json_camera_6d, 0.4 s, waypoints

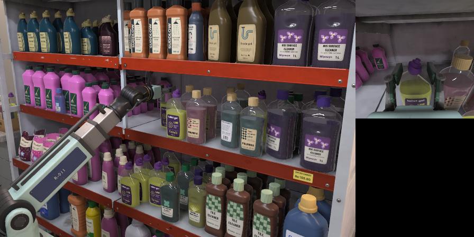R -46 -136 1471, 60 -21 77, 80 14 -58, 58. Base. Camera 1530, 0 -97 -25
{"arm": {"position": [-0.046, -0.136, 1.471], "rotation": [-0.009, -0.968, -0.252, 0.799, 0.144, -0.584], "gripper": 0.058}, "base": [0.000, 0.000, 0.000]}

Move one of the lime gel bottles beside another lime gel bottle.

{"arm": {"position": [-0.078, -0.107, 1.359], "rotation": [-0.011, -0.968, -0.252, 0.799, 0.143, -0.584], "gripper": 0.058}, "base": [0.000, 0.000, 0.000]}
